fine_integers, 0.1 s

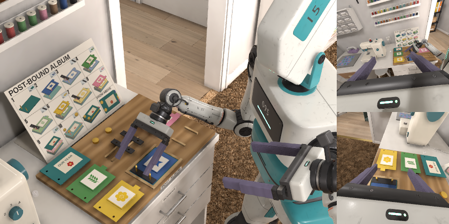R 505 -182 90, 63 53 -57, 65 -76 0, 113. L 296 230 481, 66 -66 -37, -72 -69 -6, 128. Base. Camera 609 899 1279, -15 -73 -66, -98 21 -1
50507,-18212,8962,-23752,-8738,-12422,11262,29634,23035,48078,21077,-9505,14711,12800,0,0,0

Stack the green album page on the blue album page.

55808,-19051,8644,-23714,-8718,-12472,11262,29649,23027,48056,21081,-9508,14705,12800,-15,3,3
